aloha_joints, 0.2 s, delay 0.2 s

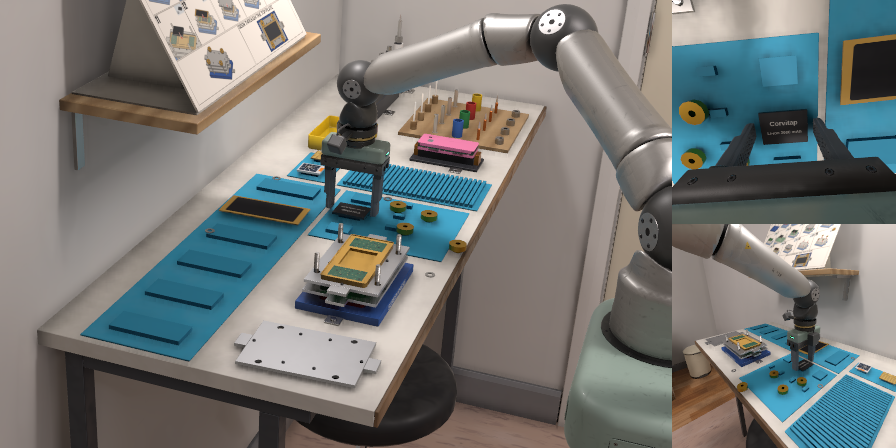R joints 56 63 47 73 -47 63 -95, 590 -327 22, 0 0 -100, 100 1 0, 71. Torso joints 535. Camera 67 1387 839, 28 -86 -43, -94 -33 5
[0.975, 1.095, 0.819, 1.279, -0.818, 1.104, -1.649, 0.65, 0.535]

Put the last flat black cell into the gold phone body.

[0.975, 1.094, 0.819, 1.279, -0.818, 1.103, -1.649, 0.47, 0.535]
